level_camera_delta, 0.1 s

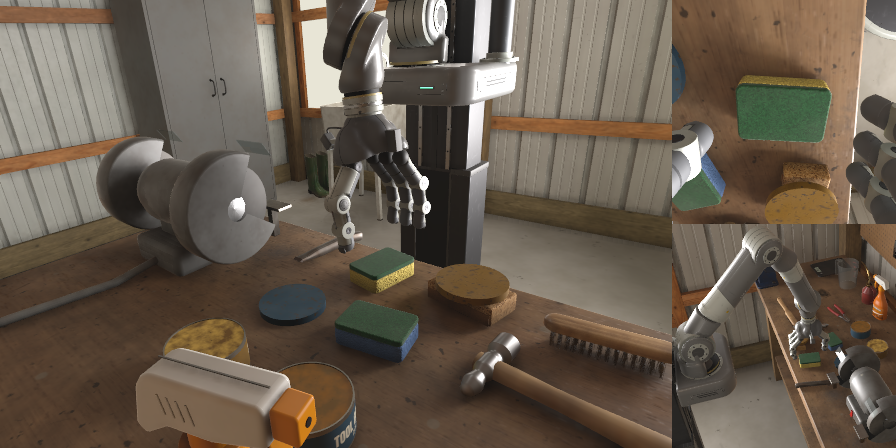R 51 262 639, 8 99 -9, 77 -1 64, 112, tips 0 -68 176, 30 66 178, 0 66 178, -30 66 178. Camera 1235, -2 37 93, 100 6 0

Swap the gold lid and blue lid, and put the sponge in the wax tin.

R501519498500501500501t500500500i500500500m500500500r500500500
